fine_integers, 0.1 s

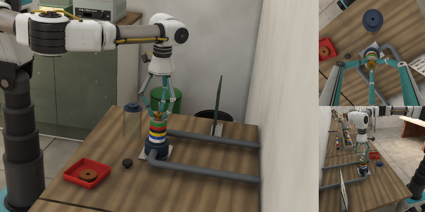R 603 -88 153, 0 0 -100, 87 49 0, 30, tips 0 -21 200, 19 11 199, -19 11 200. Base. Camera 918 -1272 739, -23 88 -41, 96 28 5
60317,-8847,15282,-15904,-27068,4,3023,0,-2118,19989,1858,1083,19932,-1891,1097,19987,0,0,0

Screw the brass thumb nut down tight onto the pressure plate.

60273,-8852,15268,-16490,-26700,-2,1242,0,-1804,19981,1466,889,19932,-1606,921,19985,16,-16,3
